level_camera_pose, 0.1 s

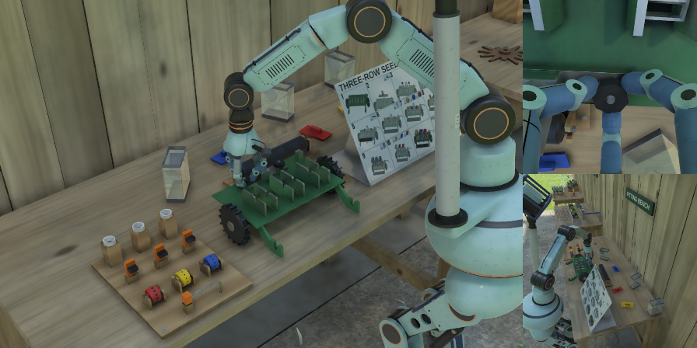R -79 962 1458, 0 100 0, -97 0 -22, 25, tips 0 -20 145, 20 9 146, -16 12 145. Base. Camera 1054, -2 55 84, 100 4 0
R480741614500600500403500478025t500500500i500500500m500500500 B500500500

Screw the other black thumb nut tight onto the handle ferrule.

R480740615500600500401500513010t500516492i477491487m519486488
